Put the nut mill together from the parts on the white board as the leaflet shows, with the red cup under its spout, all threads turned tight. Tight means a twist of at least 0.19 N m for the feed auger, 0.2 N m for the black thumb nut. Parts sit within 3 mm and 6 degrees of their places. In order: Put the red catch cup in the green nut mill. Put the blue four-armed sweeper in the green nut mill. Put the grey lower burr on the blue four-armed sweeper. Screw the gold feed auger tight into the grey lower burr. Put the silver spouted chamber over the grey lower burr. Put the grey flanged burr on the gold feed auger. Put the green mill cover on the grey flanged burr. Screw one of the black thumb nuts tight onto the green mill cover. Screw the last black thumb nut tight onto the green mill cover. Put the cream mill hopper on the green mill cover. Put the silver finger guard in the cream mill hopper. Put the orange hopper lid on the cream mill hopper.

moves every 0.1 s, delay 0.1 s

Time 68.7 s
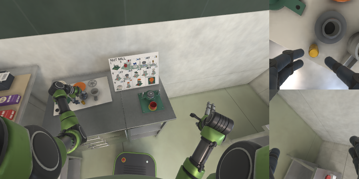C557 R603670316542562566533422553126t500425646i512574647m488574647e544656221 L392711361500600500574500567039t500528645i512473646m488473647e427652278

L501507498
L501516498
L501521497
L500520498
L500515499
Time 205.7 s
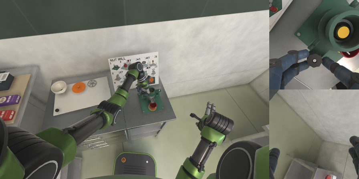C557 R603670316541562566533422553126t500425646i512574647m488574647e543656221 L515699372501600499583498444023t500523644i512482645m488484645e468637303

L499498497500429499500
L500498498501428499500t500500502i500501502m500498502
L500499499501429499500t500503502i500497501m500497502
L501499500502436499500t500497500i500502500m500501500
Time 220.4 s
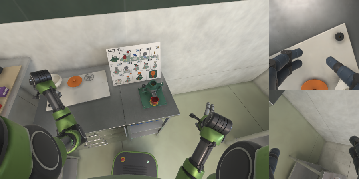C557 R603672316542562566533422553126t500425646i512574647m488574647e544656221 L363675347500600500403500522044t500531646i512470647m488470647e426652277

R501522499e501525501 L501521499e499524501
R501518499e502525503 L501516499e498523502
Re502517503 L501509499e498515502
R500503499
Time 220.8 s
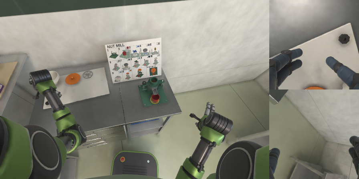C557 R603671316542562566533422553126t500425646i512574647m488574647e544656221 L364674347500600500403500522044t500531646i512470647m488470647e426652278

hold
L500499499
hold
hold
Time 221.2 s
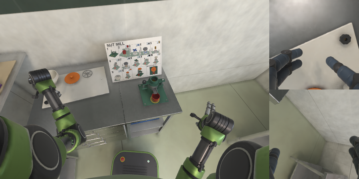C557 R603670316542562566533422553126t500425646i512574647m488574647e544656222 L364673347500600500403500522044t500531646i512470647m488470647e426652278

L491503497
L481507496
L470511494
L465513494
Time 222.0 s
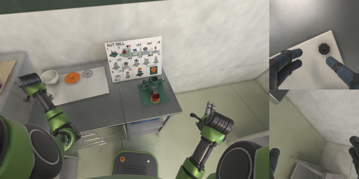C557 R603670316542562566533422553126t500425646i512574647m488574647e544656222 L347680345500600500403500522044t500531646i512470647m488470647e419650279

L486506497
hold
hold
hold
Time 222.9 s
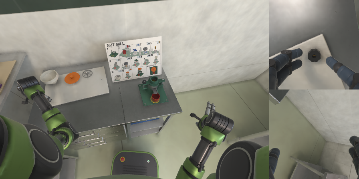C557 R603670316542562566533422553126t500425646i512574647m488574647e544656222 L342686344500600500403500522044t500531646i512470647m488470647e417649279

L501508499
L501504499
hold
hold
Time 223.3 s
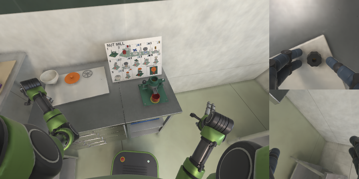C557 R603670316542562566533422553126t500425646i512574647m488574647e544656222 L342690344500600500403500523044t500531646i512470647m488470647e418649279

Lt500495500i500505500m500505500
hold
Lt500495500i500506500m500505500
Lt500495500i500506500m500505500
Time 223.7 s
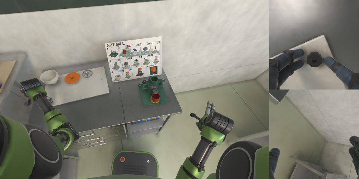C557 R603670316542562566533422553126t500425646i512574647m488574647e544656222 L342690344500600500403500522036t500527646i512474647m488474647e418649279

Lt500495500i500506500m500505500
Lt500495500i500506500m500505500
Lt500495500i500506500m500505500
Lt500495500i500506500m500505500
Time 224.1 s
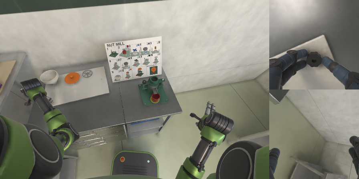C557 R603670316542562566533422553126t500425646i512574647m488574647e544656222 L342690344500600500403500522025t500521646i512480647m488479647e418649279

Lt500495500i500506500m500505500
Lt500500499i500501500m500506500
Lt500498499i500503499m500501499
Lt500492497i500506497m500504498
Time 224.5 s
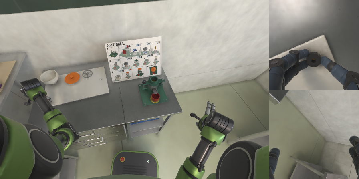C557 R603670316542562566533422553126t500425646i512574647m488574647e544656222 L342690344500600500403500522021t500520646i512483648m488483647e418649279

Lt500487496i500509497m500506497
Lt500489496
Lt500490497m500507498
L500497499t500491497i500509497
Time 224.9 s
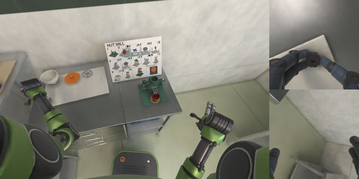C557 R603670316542562566533422553126t500425646i512574647m488574647e544656222 L342690344500600500403500522018t500518645i512483647m488483646e418649279

L500495499
L500491499
L501487499
L501483499
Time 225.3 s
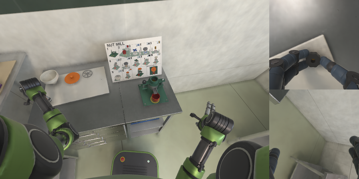C557 R603670316542562566533422553126t500425646i512574647m488574647e544656222 L342688344500600500403500522018t500518645i512483647m488483647e417649279

L501482499
L501487499
hold
L501497499
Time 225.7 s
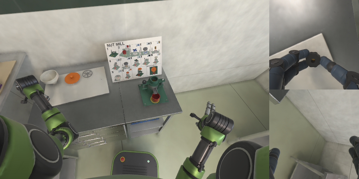C557 R603670316542562566533422553126t500425646i512574647m488574647e544656222 L342683344500600500403500522018t500518645i512483647m488483647e417649279

hold
hold
L513495502
L525490505
L540486508
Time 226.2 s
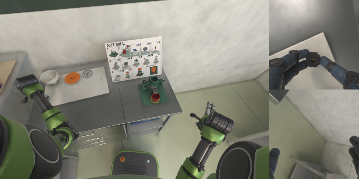C557 R603670316542562566533422553126t500425646i512574647m488574647e544656222 L344682345500600500403500522018t500518645i512483647m488483647e417649280

L550484510
L558484511500499500500
L562484512t500490497i500511496m500508497
L563484513499499499500t500489496i500512496m500509497
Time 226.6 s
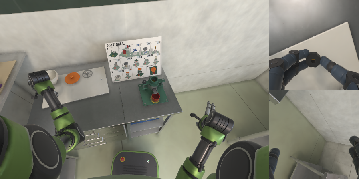C557 R603670316542562566533422553126t500425646i512574647m488574647e544656222 L362677349499600500402499522018t500518645i512483647m488483647e424651279

L563484513t500488495i500513495m500510496
L563485513
L564486513
L564486513t500488496
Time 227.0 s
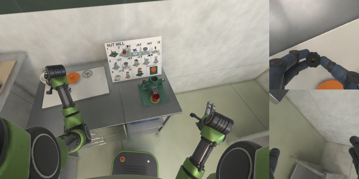C557 R603670316542562566533422553126t500425646i512574647m488574647e544656221 L384672354500600500402500521017t500518645i512484647m488484646e432653279

L564486513499500499500
L564486514
L563486514499501498500
L563488515499503499500
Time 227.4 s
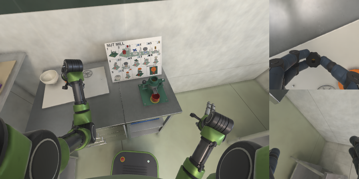C557 R603670316542562566533422553126t500425646i512574647m488574647e544656222 L407667360500600499402500521017t500518645i512484647m488484646e438653282

L563491516500506499500
L564493518500509499500
L563494518500511499500t500491497i500509497m500506498
L563494518500512499500
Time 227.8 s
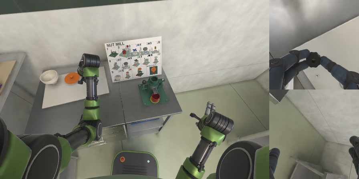C557 R603670316542562566533422553126t500425646i512574647m488574647e544656221 L430664366500600498404501529017t500518645i512484647m488484646e445651286

L563494518501512499500t500489497i500510497m500507498
L563494518501511499500t500491497i500509497m500506498
L563494517501510499500
L563493517500509499500m500507498
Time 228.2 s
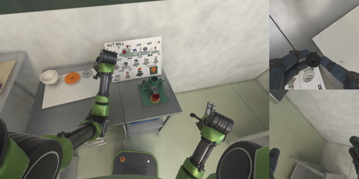C557 R603670316542562566533422553126t500425646i512574647m488574647e544656221 L452662373500600499409501542018t500518645i512483647m488484646e453648291

L563492516500509499500
L563491516500508499500t500490497i500510497
L564491514500506499500
L564490514500505499500t500491497i500509497
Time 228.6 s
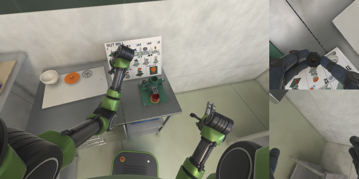C557 R603670316542562566533422553126t500425646i512574647m488574647e544656221 L475660380501600498414502552018t500518645i512483647m488484646e463643298

L563489513500504499500t500490496i500510496m500508497
L563488512t500489496i500511496m500509497
L563488511t500487495i500512495
L563487509m500510497
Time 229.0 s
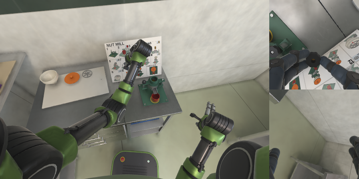C557 R603670316542562566533422553126t500425646i512574647m488574647e543656221 L498656385501600498417502555017t500518645i512484647m488484646e474634305

L563486508500499499500t500488496
L564486505500497499500
L564488502500495499500
L563492497500492499500
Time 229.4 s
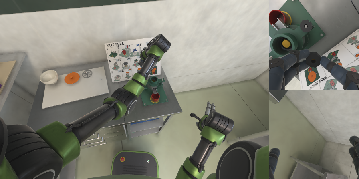C557 R603670316542562566533422553126t500425646i512574647m488574647e543656221 L521652388501600497416503553017t500518645i512484647m488484646e487621311

L559497491500490500500
L550503484500488500500
L539509479500488500500
L526512478500490499500
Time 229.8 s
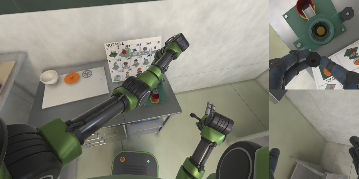C557 R603670316542562566533422553126t500425646i512574647m488574647e543656221 L542652385501600497409502542017t500518645i512484647m488484646e500604314

L516512481500492499500t500489496i500510496m500508497
L507508488t500491497i500509497m500506497
R499499499
L500500497m500506498
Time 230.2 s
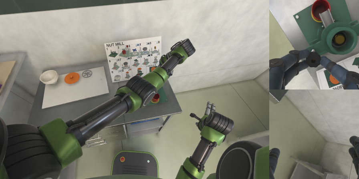C557 R603670316541562566533422553126t500425646i512574647m488574647e543656221 L548656380502600497406503534018t500518645i512484647m488484646e505601312

Li500509497
hold
hold
hold
L497499499
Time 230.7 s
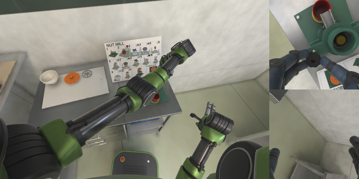C557 R603670316541562566533422553126t500425646i512574647m488574647e543656221 L548656380502600497406503534018t500518645i512483647m488484646e505601312

L496499499
hold
hold
L498499498
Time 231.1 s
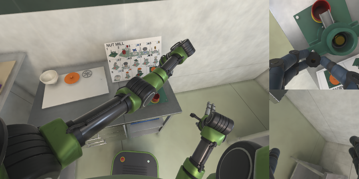C557 R603670316541562566533422553126t500425646i512574647m488574647e543656221 L547656380502600497406503534018t500518645i512483647m488484646e504602311

hold
hold
L500500499501500501500
L501501500
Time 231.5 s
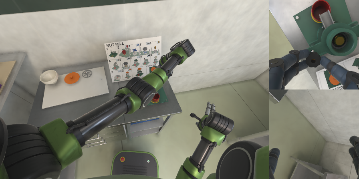C557 R603670316541562566533422553126t500425646i512574647m488574647e543656221 L547656379502600497406503534018t500518645i512483647m488484646e504602311

L501504500502500501500
L500507499
L499510498
L499510499
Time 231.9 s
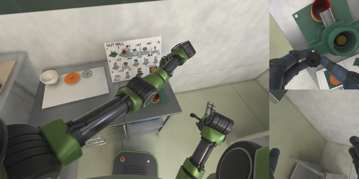C557 R603670316541562566533422553126t500425646i512574647m488574647e543656221 L548658380501600498406501534018t500518645i512483647m488484646e505601311

L498510499
L498509499
L498508499
L499506499500503500500
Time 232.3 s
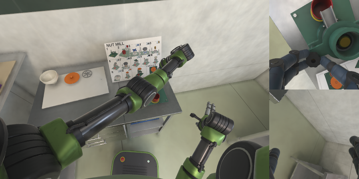C557 R603670316541562566533422553126t500425646i512574647m488574647e543656221 L548662380501600499406501534018t500518645i512483647m488484646e505601311

L499503499500518499500
L499501499500536500500
L499500499500548500500m500507498
L499500499500553500500t500489496i500511496m500508497
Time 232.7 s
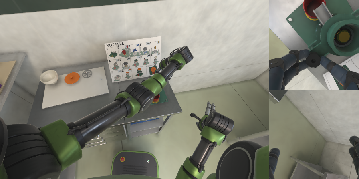C557 R603670316541562566533422553126t500425646i512574647m488574647e543656221 L548663380501600498418502558018t500518645i512483647m488484646e503607309

L499500499501554500500t500488496i500512496m500509497
L499500499501555500500m500510497
L499500499501555500500
L499500499501555500500m500509497
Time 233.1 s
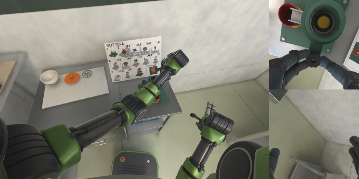C557 R603670316541562566533422553126t500425646i512574647m488574647e543656221 L549663380499600498472502596017t500518645i512484647m488484646e497622303

L499500499501554500500
L499500499501551499500
L499500500501536499500
hold
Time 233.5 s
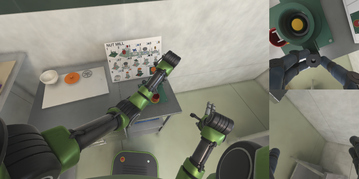C557 R603670316541562566533422553126t500425646i512574647m488574647e543656221 L549663380498600499535501594017t500518645i512484647m488484646e491629300

hold
hold
hold
L498500500500499500500t500494498i500506498m500505498
L498500500499494500500t500501500i500501500m500501500
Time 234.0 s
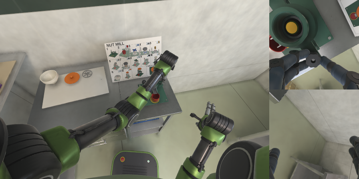C557 R603670316541562566533422553126t500425646i512574647m488574647e543656222 L549663380498600500543501590017t500518645i512484647m488484646e489630300

L498500500499474500500t500502500i500499500m500499500
L498500499498452500500t500503500i500497500m500498500
L498499499498437500500t500503500i500496500m500497500
L499499499499432499500t500504500i500494500m500495500
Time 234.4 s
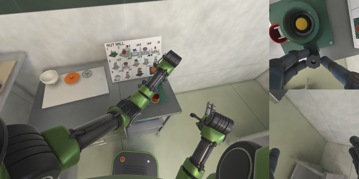C557 R603670316542562566533422553126t500425646i512574647m488574647e543656221 L549663380499600497508503600023t500521645i512482647m488482647e492628301

L499498499499430499500t500504500
L499497499499430499500t500497500i500503500m500502500
L498497499499430499500t500495499i500505499m500505499
L497497499500439500500t500497500i500504500m500503500
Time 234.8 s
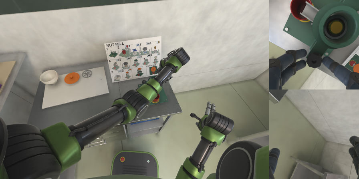C557 R603670316541562566533422553126t500425646i512574647m488574647e543656221 L549663380504600496429506571027t500523646i512479647m488479647e499617305

L497498499500479500500t500497499i500502499m500502499
L499498499500525500500t500492497i500505498m500505498
L499499499500556500500t500488496i500508497m500508497
L499498499501568500500t500491497i500507498m500506498
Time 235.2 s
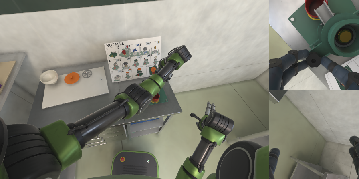C557 R603670316541562566533422553126t500425646i512574647m488574647e543656221 L548663380505600496420507559020t500520645i512482646m488483645e502610308

L499499499501570500500t500490496m500506498
L500499499501571500500t500492497m500505498
L500498499501571500500t500497499i500502499m500502499
L499498499501563499500t500501500i500499500m500499500
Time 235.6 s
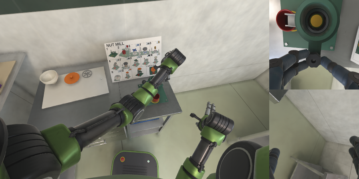C557 R603670316541562566533422553126t500425646i512574647m488574647e543656221 L549663380500600493493507599019t500519644i512483646m488484645e495623303

L498498499501523499500t500502500i500497500m500497500
L498498499501477499500t500502500i500497500m500497500
L498499499500444499500
L499499499501432499500
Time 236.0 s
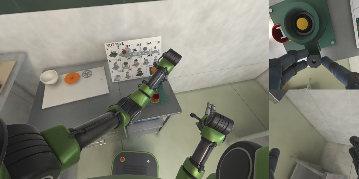C557 R603670316541562566533422553126t500425646i512574647m488574647e543656221 L549663380499600493509507599024t500522645i512481646m488481645e492627302

L499499500501430500500
L498499500501430500500t500502501i500502501m500502501
L498498499500430500500t500499500i500501500m500499501
L498498499500438501500t500494499i500504499m500503500
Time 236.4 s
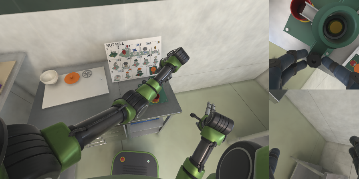C557 R603670316541562566533422553126t500425646i512574647m488574647e543656221 L548663380505600496430507571026t500523645i512480646m488481646e498617305

L498498499500478501500t500498500i500502500m500502500
L499498499500524501500t500499500i500502500
L499499498500556500500t500494498i500506499m500505499
L499498499501568500500t500488495i500510496m500508497
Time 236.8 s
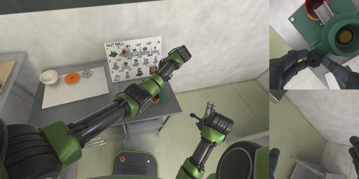C557 R603670316541562566533422553126t500425646i512574647m488574647e543656221 L548663380505600496420507559023t500522645i512482646m488482646e502610308

L498499499501570500500t500487495i500510496m500508497
L500499500501570500500t500491497i500506498m500505498
L500499500501570500500t500498500i500501500m500501500
L500498500501563499500t500502501i500498501m500499501
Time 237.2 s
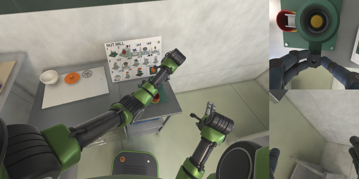C557 R603670316541562566533422553126t500425646i512574647m488574647e543656221 L549663380500600493493507599018t500519644i512484646m488485645e495623303

L499498500501522499500t500503500i500497500m500497500
L498499499501476499500t500503500i500497500m500497500
L498499499500444499500
L498499499500433500500t500500501
